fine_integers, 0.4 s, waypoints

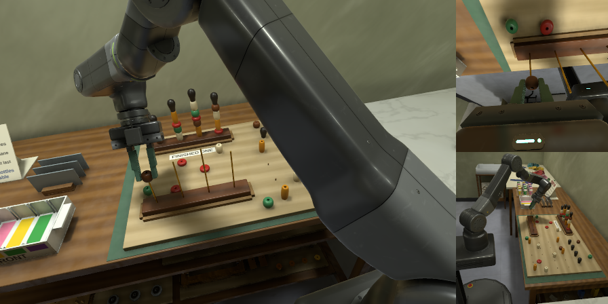R 496 348 144, -50 4 -87, -9 -100 0, 27. Base. Camera 16 243 533, 77 -16 -61, -27 -96 -9
49643,34809,14383,-30103,1415,8058,2652,0,0,0

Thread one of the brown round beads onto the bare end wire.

49671,34867,11830,-30105,1422,8037,2267,-6,-4,0
